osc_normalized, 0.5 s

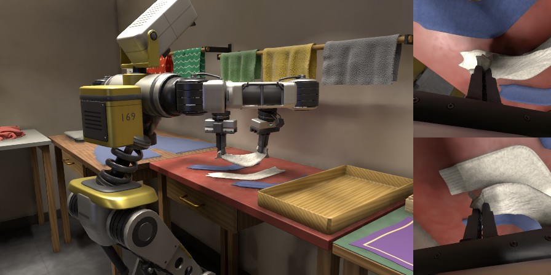R 466 -164 851, 4 17 -98, -98 20 0, 4. L 342 -67 852, 0 0 -100, 38 -92 0, 3. Base. Camera -580 -852 1130, 72 67 -18, 68 -73 -2

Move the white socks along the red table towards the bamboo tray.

[-0.074, -0.230, -0.085, 0.000, 0.000, 0.000, 0.96, -0.075, -0.226, -0.088, 0.000, 0.000, 0.000, 0.98, 0.000, 0.000, 0.000]
